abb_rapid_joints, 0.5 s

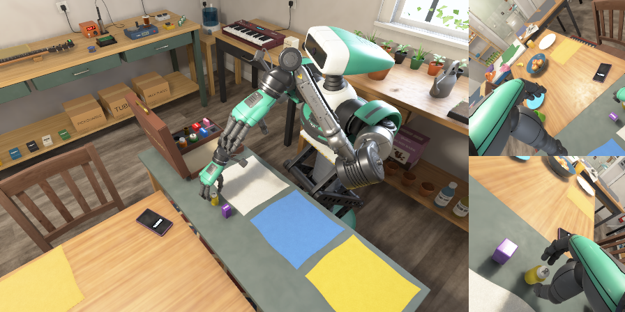R joints 58 20 -49 98 28 -82 36, 580 -16 842, 0 0 -100, 96 27 1, 40, tips 15 19 125, 24 75 126, 7 74 125, -10 40 66, -21 39 60. L joints 115 33 -48 86 67 -115 40, 534 174 1244, 0 -1 -100, -100 0 0, 96, tips 15 12 123, 21 -106 124, 4 -106 125, -13 -107 122, -28 -104 102. Torso joints 193. Base. Camera 807 680 1717, -31 -66 -68, -89 46 -4
T_ROB_R: MoveAbsJ [57.9,20.0,-49.4,97.6,27.7,-82.2,35.7], vmax, fine, tool0;
T_ROB_R: g_MoveTo 40.4;
T_ROB_R: Set_thumb [15.3,18.8,124.8];
T_ROB_R: Set_index [24.0,74.6,125.7];
T_ROB_R: Set_middle [6.6,73.8,125.2];
T_ROB_R: Set_ring [-9.6,39.9,66.0];
T_ROB_R: Set_little [-21.5,38.7,59.9];
T_ROB_L: MoveAbsJ [114.6,33.3,-48.2,85.9,66.6,-114.9,40.2], vmax, fine, tool0;
T_ROB_L: g_MoveTo 96.0;
T_ROB_L: Set_thumb [15.1,12.0,123.1];
T_ROB_L: Set_index [21.1,-105.7,124.2];
T_ROB_L: Set_middle [4.0,-106.2,125.3];
T_ROB_L: Set_ring [-12.5,-106.9,121.5];
T_ROB_L: Set_little [-28.1,-104.4,102.2];
Set_torso [193.1];
Set_base [0.0,0.0,0.0];

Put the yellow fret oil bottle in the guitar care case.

T_ROB_R: MoveAbsJ [57.9,20.1,-49.4,97.7,27.7,-82.2,35.8], vmax, fine, tool0;
T_ROB_R: g_MoveTo 25.3;
T_ROB_R: Set_thumb [15.4,27.4,124.8];
T_ROB_R: Set_index [24.0,64.8,125.8];
T_ROB_R: Set_middle [6.6,66.5,125.3];
T_ROB_R: Set_ring [-9.7,39.9,65.8];
T_ROB_R: Set_little [-21.1,39.2,59.5];
